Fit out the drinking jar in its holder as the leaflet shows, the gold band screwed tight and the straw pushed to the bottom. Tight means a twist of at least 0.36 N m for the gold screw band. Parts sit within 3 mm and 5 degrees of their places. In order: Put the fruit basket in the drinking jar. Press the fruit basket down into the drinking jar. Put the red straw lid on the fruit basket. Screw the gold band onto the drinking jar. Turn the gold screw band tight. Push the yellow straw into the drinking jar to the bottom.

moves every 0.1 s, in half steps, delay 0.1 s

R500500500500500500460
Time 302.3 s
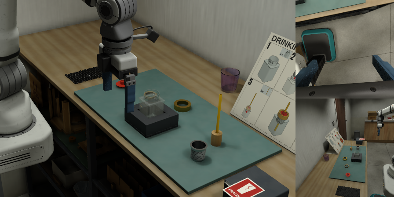C529 R487648509500600500549500413110e414568562

R512504508500500500460
R532510518500498500460
R556524530500496500462
R572542542500496500500
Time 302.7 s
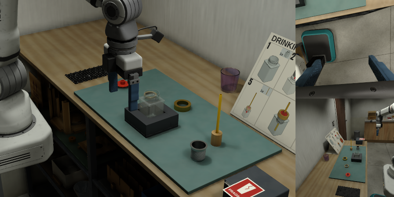C529 R491649511501600500550499413090e415568561

R581554547500496500500
R581558547500496500500
R582562546500496500500
R580564546501496498500
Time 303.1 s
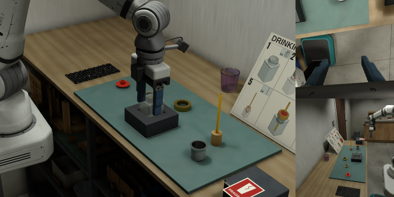C529 R508660521500600500552500415066e427571559

R580564546501496498500
R578566544501496498500
R577568543500494500500
R575572542
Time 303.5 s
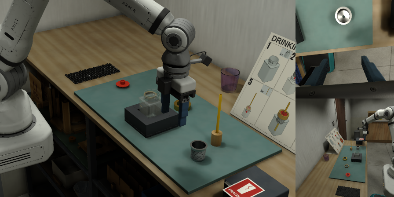C529 R524674530500600500555500416066e442577558

R571574541501496498500
R566578539500496497500
R553572530500496497500
R535562520500496500500
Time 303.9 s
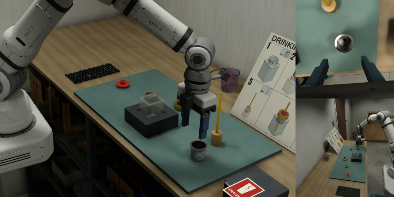C529 R539690539500600500557500418066e457587558

R516540509
R506516502
R502502501
hold
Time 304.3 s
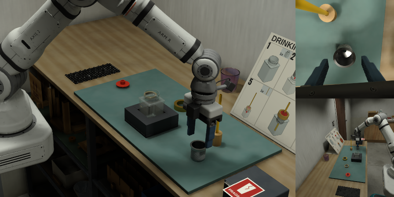C529 R542697541499600500558500419066e464592558

R500500500501500498496
R498506499
R497514500
R499522502
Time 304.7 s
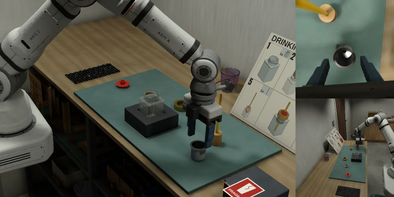C529 R542698541500600500558500419062e464592558

R499522502
R500516500
hold
hold
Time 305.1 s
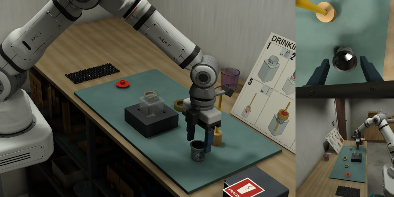C529 R542702541500600500558500419062e465594558

R500500500500500500483
hold
hold
hold
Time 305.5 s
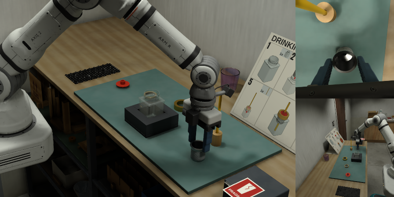C529 R542702541500600500558500419050e466594558

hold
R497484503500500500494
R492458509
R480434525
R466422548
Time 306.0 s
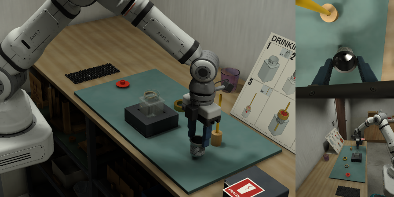C529 R540694543500600500558500419049e461590560

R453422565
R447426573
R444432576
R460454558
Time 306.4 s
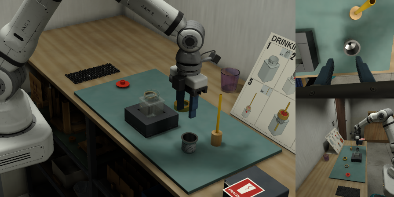C529 R530679558501600500558500419043e447579567

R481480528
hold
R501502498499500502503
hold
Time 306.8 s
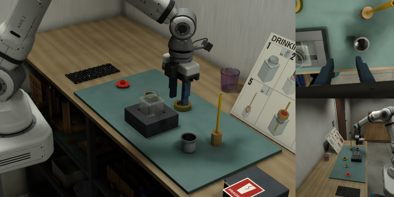C529 R527676561500600500558500419043e444577569

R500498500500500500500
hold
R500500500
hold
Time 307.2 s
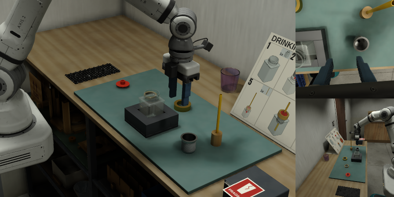C529 R527676561500600500558500419046e444577569

R504502495500500500520
R513508482
R522524472
R530546463
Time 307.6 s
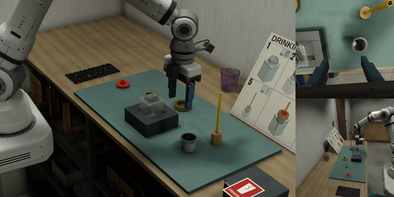C529 R530679558500600500558500419066e447579568

R531560461
R525570466
R518566476
R509554487
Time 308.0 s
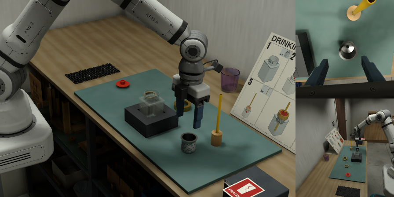C529 R535692551500600500558500419066e457586564

R504534495
R500516500
hold
hold
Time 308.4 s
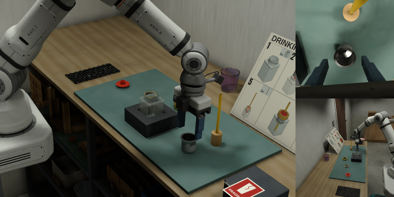C529 R536697551500600500558500419066e459587563

hold
R498508499500500500496
R498518499
R500524500
R500522500
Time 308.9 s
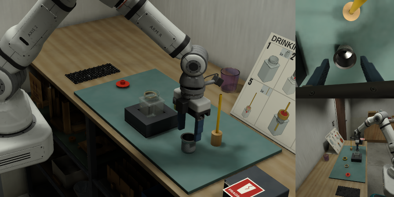C529 R536699551500600500558500419062e460588563

R500514500
hold
hold
hold
R500498500500500500483
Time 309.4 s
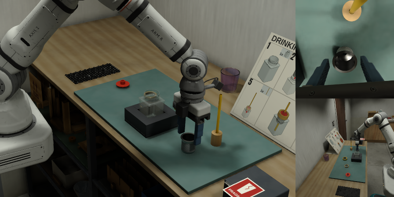C529 R536702551500600500558500419062e461589563

hold
hold
hold
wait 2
R499488502500500500494
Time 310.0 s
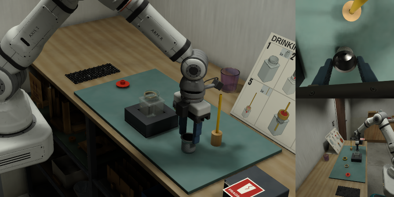C529 R536701551500600500558500419049e461589563

R499466502
R492440509
R482422524
R471414539
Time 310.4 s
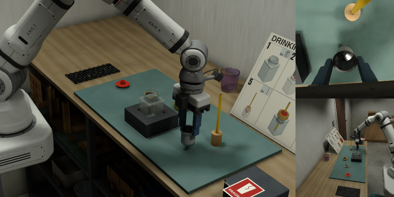C529 R535693552500600500558500419049e458586564

R462418549
R454426558
R451434566
R448444572
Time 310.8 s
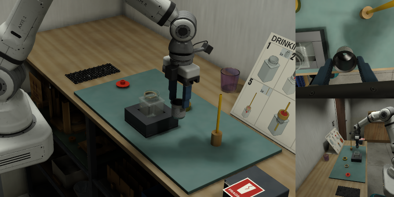C529 R525675565500600500558499419049e442576570

R444452573
R441464576
R440476578
R449498567
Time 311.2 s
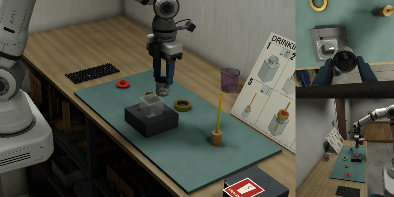C529 R514668578500600500558499419049e431572574

R468520546
R485526524
R496516507
hold
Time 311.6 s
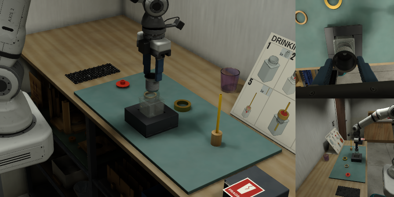C529 R508671587500600500558500419049e426570577

R498500499
hold
R500504500
R500510500
R499514502
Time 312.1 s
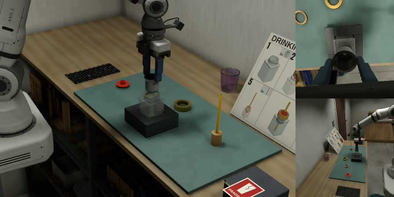C529 R508671587500600500558500419049e426570577

R499514502
R500510500
R500510500
R500508500
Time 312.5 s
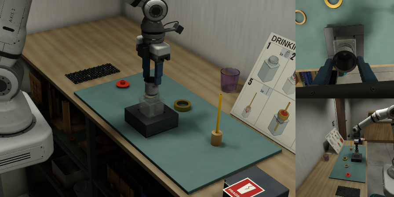C529 R508674587500600500558500419049e428571577

hold
hold
hold
R500518500
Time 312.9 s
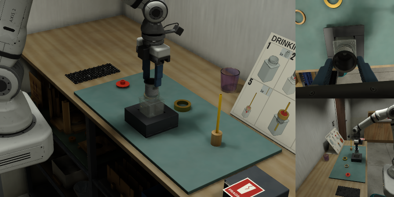C529 R508675587500600500558500419049e428571577

R500538500
R500548500
R500542500
R498526499
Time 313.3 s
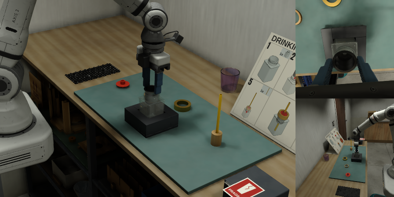C529 R508683587500600500558500419049e431572577

hold
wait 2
R500504500502500501511
hold
hold
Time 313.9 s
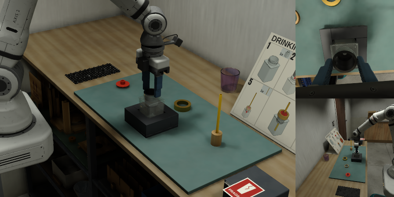C529 R508684587500600500558500419049e433572577

R500504500
hold
hold
R499486502
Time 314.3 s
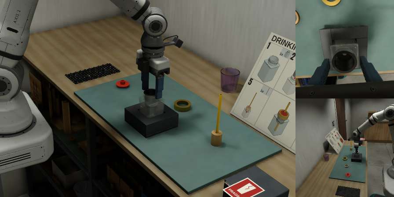C529 R508685587500600500558500419060e433572577

R499462504
R489450528
R474456563
R465480589
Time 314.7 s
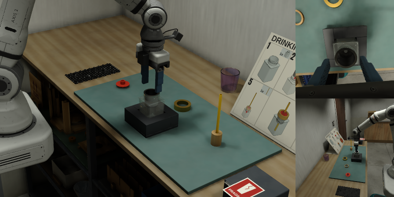C529 R507679589500600501558500419060e429571578

R461504599
R460524600500500500500
R460534600
R461542599
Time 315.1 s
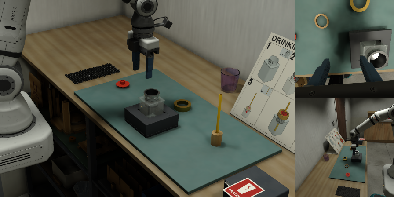C529 R499678608500600500558500419060e425570583

R463546597
R462548595
R462552595
R464556593
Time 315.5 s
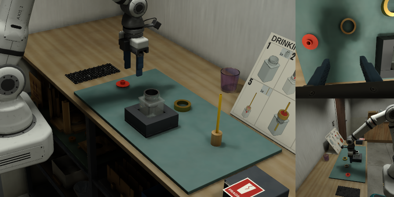C529 R491687629500600500558500419060e428572591

R465558592
R470556577
R477550557
R487534533
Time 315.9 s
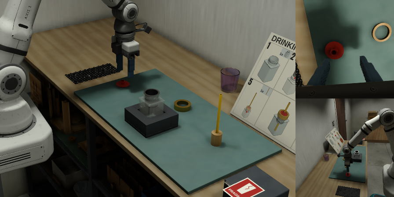C529 R483700648500600500558500419060e433578605

R494516516
R497504503500500500500
R498500499
hold
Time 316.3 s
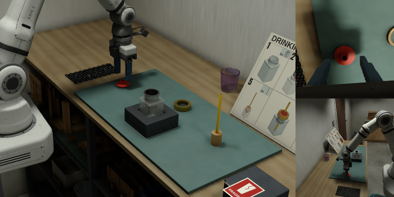C529 R482703651500600500558500419060e434579607

R500506500500500500470
R500518500
R498528499
R498530499
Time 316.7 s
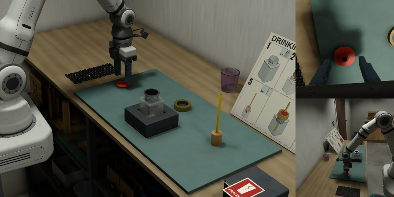C529 R482706652500600500558500419051e435580608

R498522499
hold
R500502500
hold
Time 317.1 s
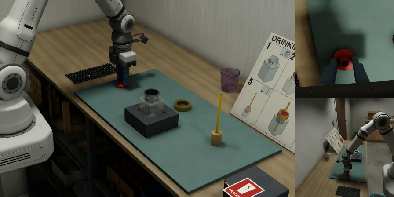C529 R482709651500600500558500419030e437581610

hold
R500500500500500500481
hold
hold
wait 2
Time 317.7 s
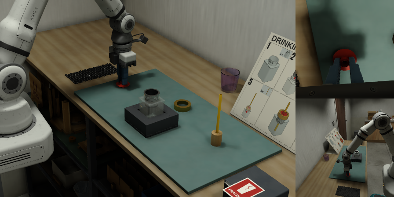C529 R482709651500600500558500419017e437581610

hold
R501486498500500500493
R502462494
R510440477
R519428448
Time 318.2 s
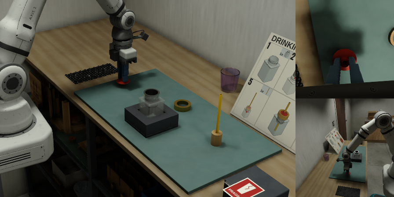C529 R482705651500600500558500419016e436580608

R529430424
R535436411
R538444408
R538448405
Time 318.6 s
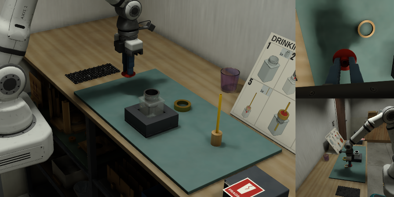C529 R490689632500600500558500419016e429573593

R537452403
R539456401
R540462400
R543464399
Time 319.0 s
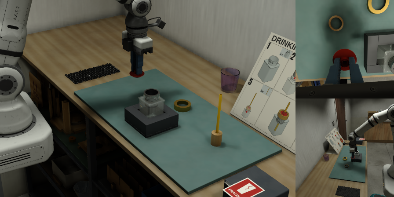C529 R497681615500600500558500419016e426571586

R541472398
R541480395
R536496410500500500500
R525516435
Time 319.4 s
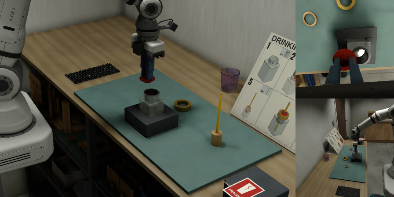C529 R505675593500600500558500419016e426570579

R516524463
hold
hold
R500500500
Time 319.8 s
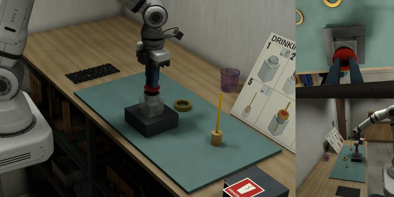C529 R508679587500600500558500419016e430571577

hold
R500504500
R499508502
R499512502
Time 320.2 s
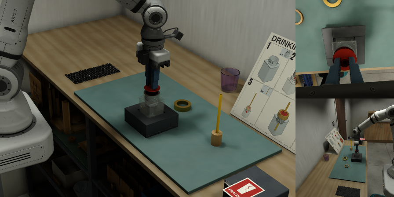C529 R508679587500600500558500419016e430571577

R500514500
R500516500
R500514500
R500510500
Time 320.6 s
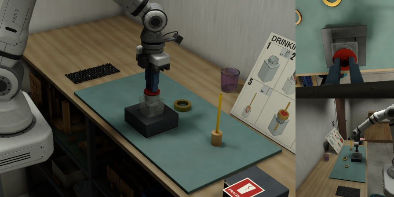C529 R508682587500600500558500419016e431572577

hold
R498504499
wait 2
R500502500500500500540
R500502500500500500540
R500500500500500500540
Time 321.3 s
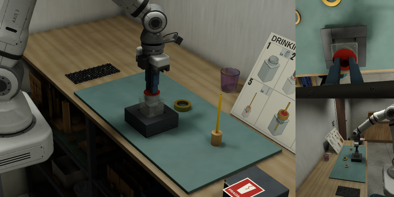C529 R508683587500600500558500419016e432572577

R500498500500500500540
R500494500500500500540
R500490500500500500539
R503476503
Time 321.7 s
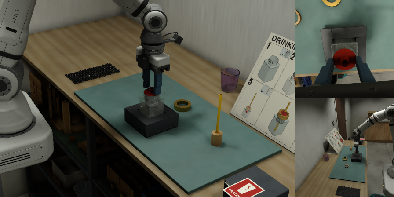C529 R508682587500600500558500419049e432572577

R512468511
R533486532
R553516552
R564542561
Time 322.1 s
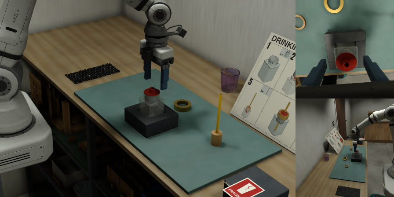C529 R514679593500600500558500419074e436574580

R562552560
R558558556
R557564553
R553568552
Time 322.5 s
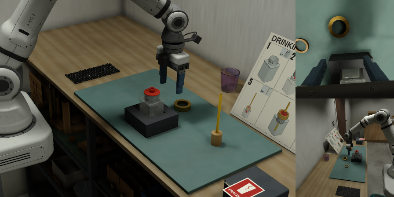C529 R525689603500600500558500419074e448580585

R548566545
R536556534
R523544523
R509524511
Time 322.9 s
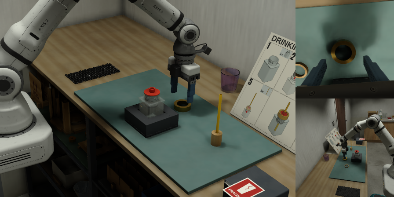C529 R535703613500600500558500419074e462591592

hold
R500498500
hold
hold
hold
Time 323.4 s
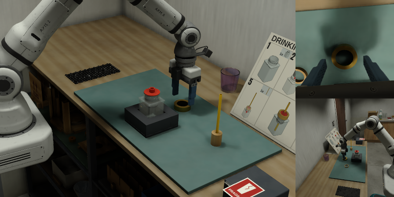C529 R535704613500600500558500419074e462592592

R500516500500500500496
R500532500
R499540502
R500534500
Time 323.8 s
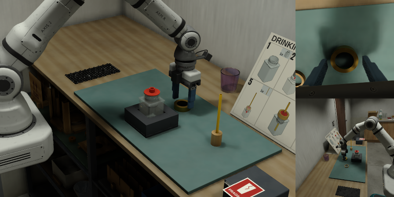C529 R535709613500600500558500419070e464593592

R498520499
hold
hold
hold
hold
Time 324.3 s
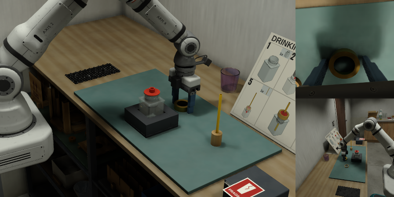C529 R535712613500600500558500419070e466595593

R500500500500500500460
R499500502500500500460
R500500500500500500460
R500500500500500500460
R500498500500500500490
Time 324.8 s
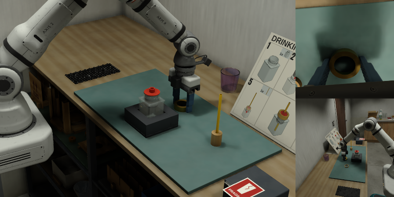C529 R535712613500600500558500419057e466595593

R500498500500500500490
R498496499500500500490
R498476499
R495448496
